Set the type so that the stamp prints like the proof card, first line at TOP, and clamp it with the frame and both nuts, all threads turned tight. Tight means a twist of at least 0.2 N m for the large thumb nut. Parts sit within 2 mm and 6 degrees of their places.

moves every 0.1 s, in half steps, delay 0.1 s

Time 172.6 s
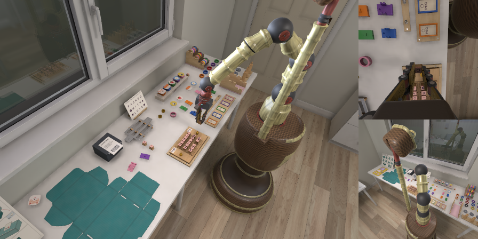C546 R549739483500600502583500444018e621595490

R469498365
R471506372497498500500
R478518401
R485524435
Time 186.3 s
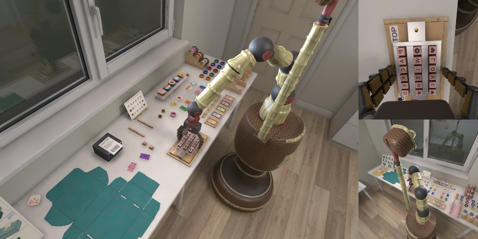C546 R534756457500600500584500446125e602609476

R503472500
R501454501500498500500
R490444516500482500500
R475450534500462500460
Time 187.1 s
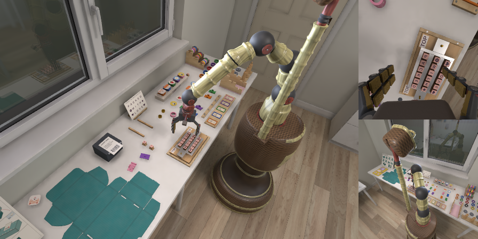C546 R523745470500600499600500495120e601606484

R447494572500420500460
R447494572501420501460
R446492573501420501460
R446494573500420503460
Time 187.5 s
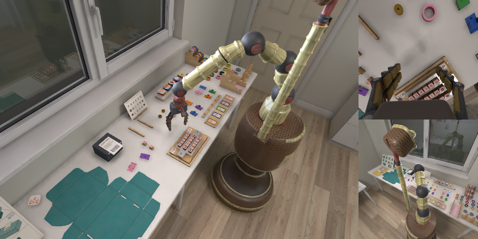C546 R513744484501600500590500544091e596609489

R446494573499418501460
R443494573501418501460
R443494573501416501464
R445498575501416501500
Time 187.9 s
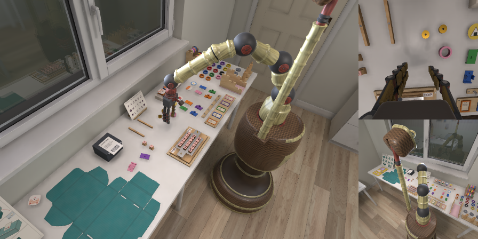C546 R499744501500600500544500590050e587616498

R445504575499416501500
R447512572499420501500
R460526556501438501500
R475532534501458501500
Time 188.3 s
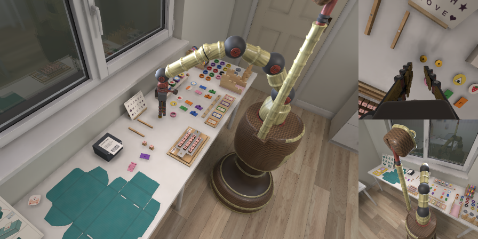C546 R489746514501600499496501600032e581623504

R490522513501480501500
R499504504
R503494500
hold
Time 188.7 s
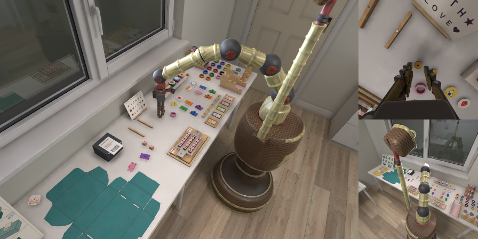C546 R487750517501600500483500598032e577628506

R501498499500496500500
R501504499500480500500
R500510497499464501500
R501512499499470501500
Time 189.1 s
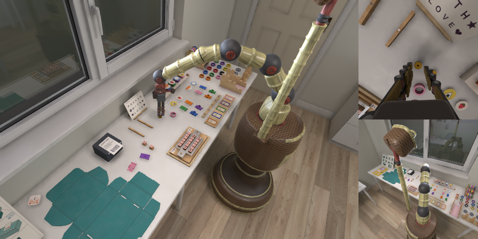C546 R486751517500600500474500597032e577628506

R503514500
R503518500
R503524500
R501520499
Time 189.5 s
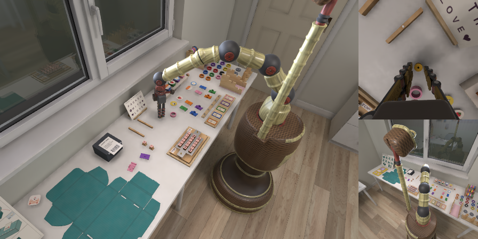C546 R486755517500600500465500594032e576630506

R503514500501500501487
R503508500
R503504500
hold
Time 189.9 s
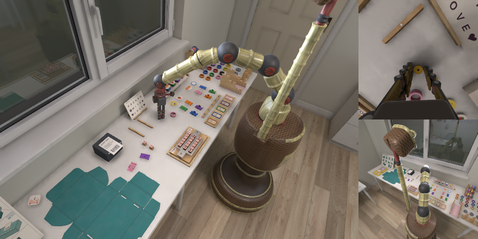C546 R486759517500600500465500594032e575632506

hold
R503496500
hold
hold
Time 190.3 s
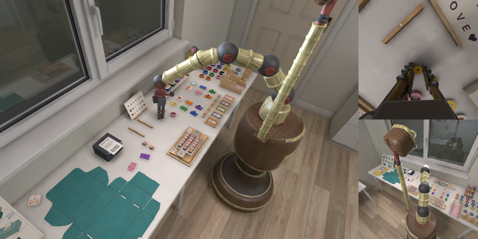C546 R486759517500600500465500594024e574632506

R503496500500500500492
hold
hold
R504472499
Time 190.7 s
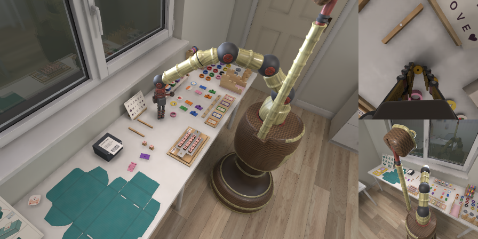C546 R486759517500600500465500594023e574632506

R507448496500496500500
R522426485500476500500
R546428475500452500500
R569446461500426500500
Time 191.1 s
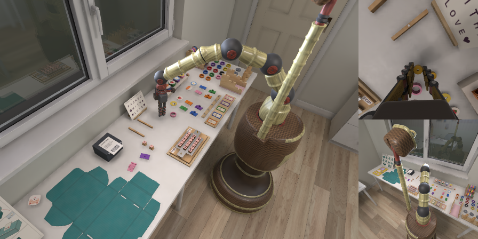C546 R490748515499600500450499586023e581623504

R584468450499408499500
R591486446500400497500
R590492448500398497500
R591494446499398499500
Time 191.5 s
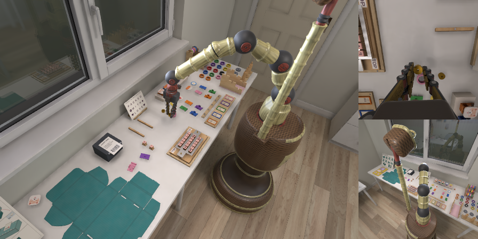C546 R505744505499600501410499544023e590614500

R592494445499398499500
R592492445499396499500
R592492445499394499500
R594492446499394499500
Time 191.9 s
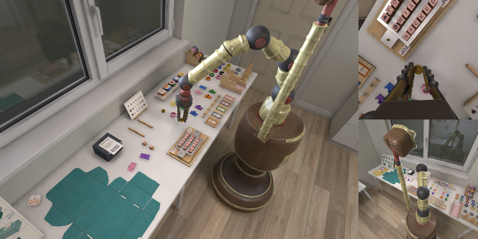C546 R524743494499600500404499472023e601605495

R595494445500394497500
R595496445500394497500
R591500446499398499500
R570510459499420499500
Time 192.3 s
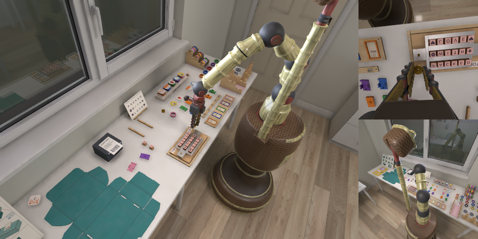C546 R545743481499600501457500410023e616597489

R548518474499446499500
R522514488499474499500
R507504496499492499500
hold
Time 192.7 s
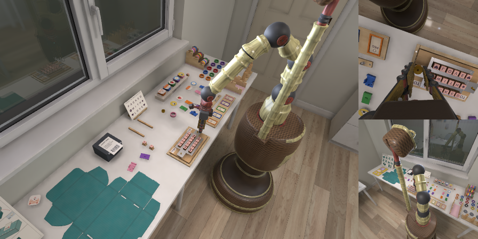C546 R551746477500600500480500402023e618597488

hold
R486498503
R473502505
R477506503
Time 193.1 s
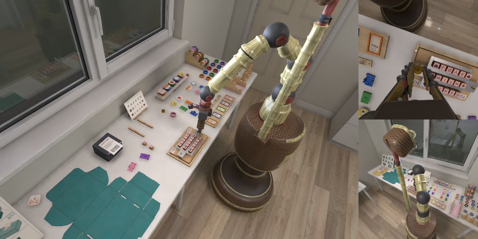C546 R549746478500600500480500402023e617597488

R492506500
R501504499
R504502499
R503504500
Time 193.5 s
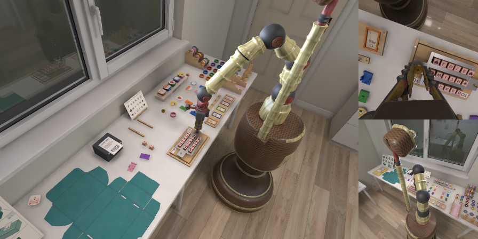C546 R547748478500600500480500402023e614599487

R503506500
R503508500
R503510500
hold
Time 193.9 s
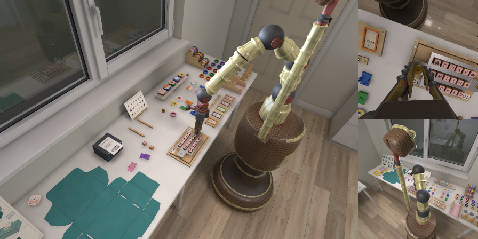C546 R547751478500600500480500402023e612600487

hold
hold
R501498499501544501500
R501498499501588501500
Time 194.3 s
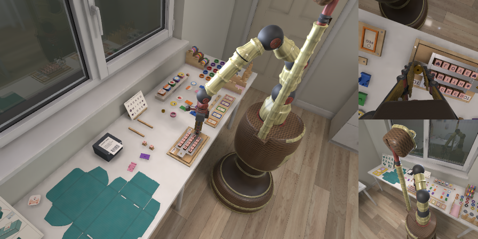C546 R547751478500600500470500404023e612601487

R501498499501612501500
R501498499500614500500
R501498499500614500500
R501498499501614501500
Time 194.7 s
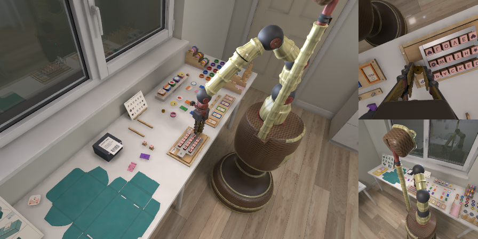C546 R547751478500600500411500454023e612601487

R501498499501614501500
R501498499500612500500
R501498499499612501500
R501498499501614501500
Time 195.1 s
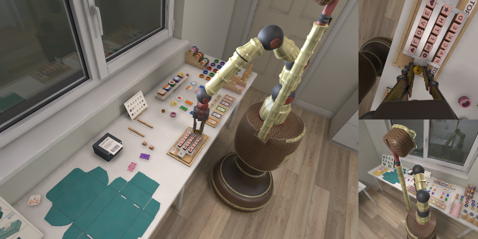C546 R547751478500600500402500521023e612601487

R500498497501614501500
R500498497500614500500
R500498497499614501500
R500498497500614503500
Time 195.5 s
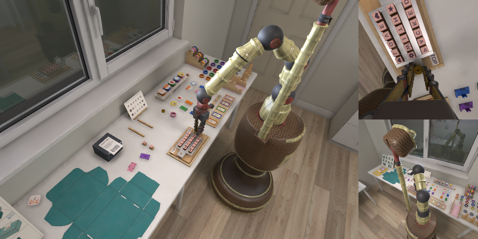C546 R547751478501600500456500590023e612601487

R500498497500614503500
R500498497500614503500
R500498497500614503500
R500498497501614501500
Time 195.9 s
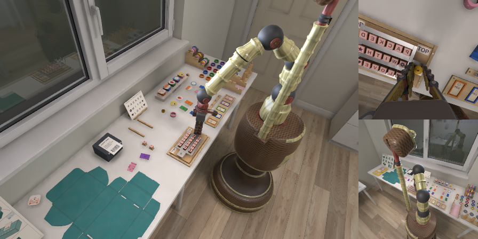C546 R547751478500600500534500594023e612600487

R500498497501614501500
R500498497501614501500
R500498497500614503500
R500498500500614503500
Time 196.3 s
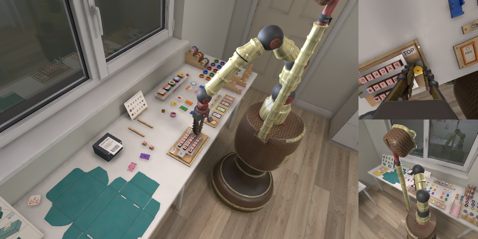C546 R547751478500600501587499550023e612601487

R500498500499614501500
R500498500500614500500
R500498500501614501500
R501498499501614501500
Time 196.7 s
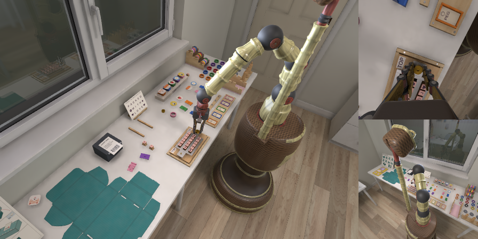C546 R547751478501600500596499473023e612601487

R501498499501614501500
R501498499501606501500
R501498499501568501500
hold
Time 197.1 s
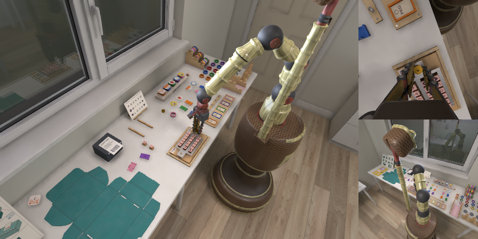C546 R547751478500600500548500412023e612601487

R503498500500504500500
hold
R503498500500500500510
R503498500500500500506
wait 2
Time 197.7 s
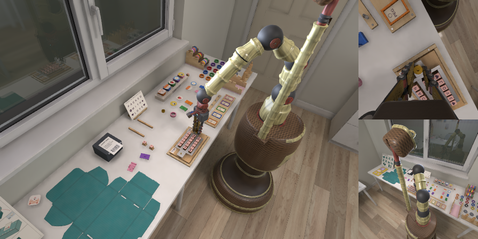C546 R547751478500600500546500411023e612601487

hold
hold
R503496500501492501500
R501496499500456500500
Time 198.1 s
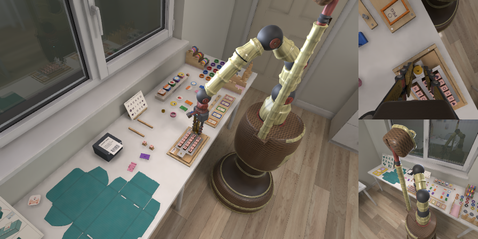C546 R547751478500600500547500412029e612601487

R501496499500414500500
R501496501499392501500
R503496500499388501500
R503496500499388499500
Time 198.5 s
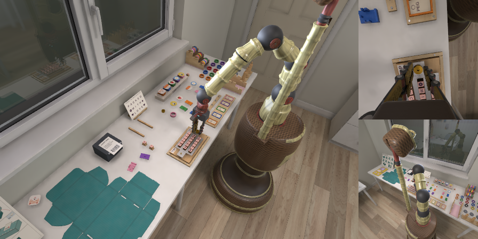C546 R547751478500600500583500445029e612600487

R503496500499388499500
R501496501500388500500
R503496500500386500500
R503496500500386500500
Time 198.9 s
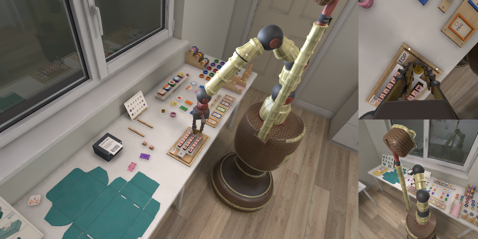C546 R547751478500600500595500530029e612600487

R503498500499388499500
R503498500499388499500
R501496499499388501500
R501496499499386501500
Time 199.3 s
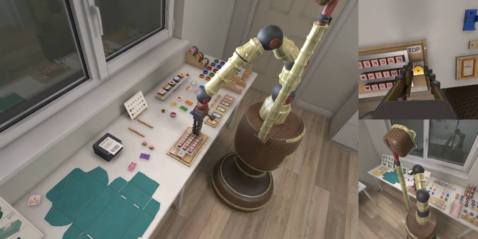C546 R547751478501600500553500585029e612600487

R503496500500386500500
R503496500500388500500
R500496500500388500500
R501496501500388500500
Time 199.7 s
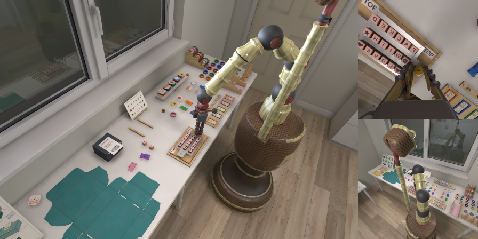C546 R547751478500600500476500597029e612600487

R503496500499388499500
R503496500499388499500
R501496499500386500500
R501496499499386501500
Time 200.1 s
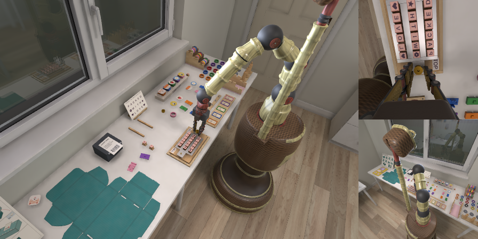C546 R547751478501600500414500551029e612600487

R503496500499388501500
R501496501500388500500
R503496500500388500500
R501496499500388500500
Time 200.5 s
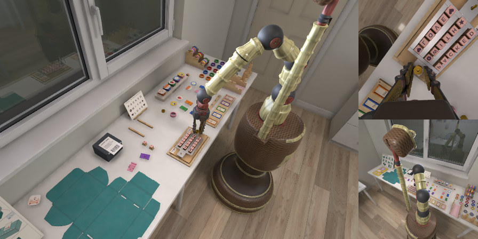C546 R547751478500600500404500473029e612600487

R503498500500394500500
R503496500500430500500
hold
hold
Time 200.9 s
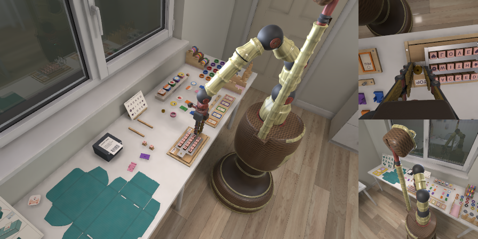C546 R547751478500600501443501418029e612600487

hold
R503498500500500500488
hold
hold
hold
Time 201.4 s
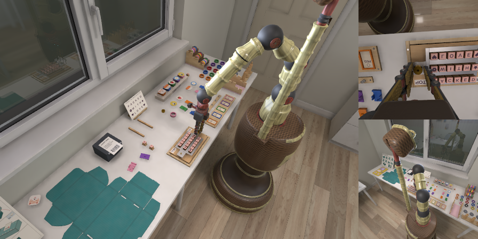C546 R547751478500600501445501417029e612600487

hold
hold
hold
hold
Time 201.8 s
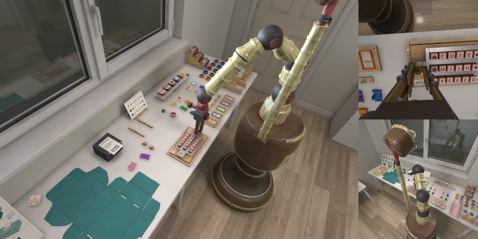C546 R547751478500600501444501417023e612600487

R500496500499508501490
R500496500499544501500
R500496500500584500500
R501496499501608501500
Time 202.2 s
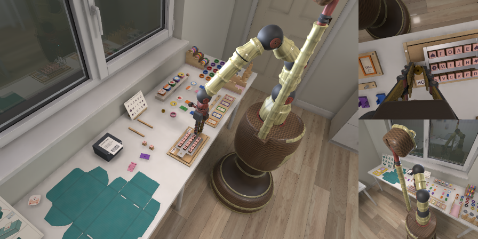C546 R547751478500600500423500437023e612600487

R501496499501614501500
R501496499501614501500
R503496500500612500500
R503496500500612500500
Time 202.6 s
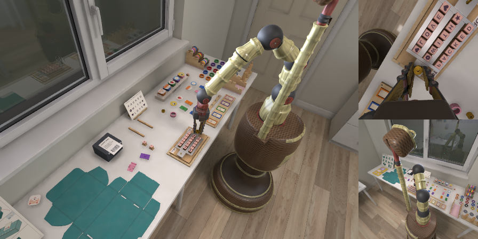C546 R547751478500600500400500502023e612600487

R503496500501612501500
R503496500501612501500
R503496500501614501500
R501496499501614501500
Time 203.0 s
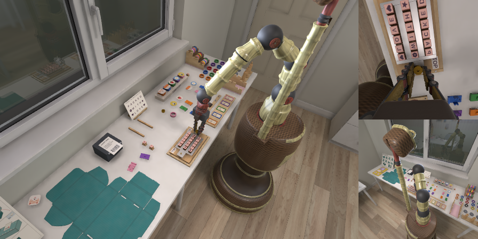C546 R547751478500600500431500573023e612600487

R501496499501612501500
R501496499501612501500
R501496499501612501500
R501496499501612501500
